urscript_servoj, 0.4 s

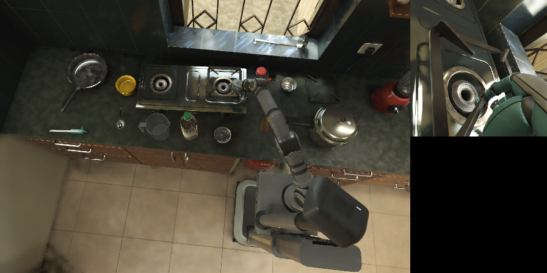R joints -40 54 -22 55 41 43 -39, 587 346 157, -1 -1 -100, 67 74 -1, 43, tips 14 -1 105, 15 70 105, 5 38 52. Torso joints 549. Base. Camera -80 447 1402, 30 3 -95, 11 -99 1
servoj([-0.6944, 0.9384, -0.3810, 0.9544, 0.7128, 0.7572, -0.6792])
rq_move(120)
set_thumb([0.014, -0.001, 0.105])
set_index([0.015, 0.070, 0.105])
set_middle([0.005, 0.038, 0.052])
set_torso([0.549])
set_base([0.000, 0.000, 0.0000])

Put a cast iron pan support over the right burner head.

servoj([-0.6899, 1.0110, -0.3804, 0.9096, 0.7049, 0.7531, -0.6428])
rq_move(166)
set_thumb([0.016, 0.038, 0.101])
set_index([0.016, 0.040, 0.099])
set_middle([0.005, 0.038, 0.053])
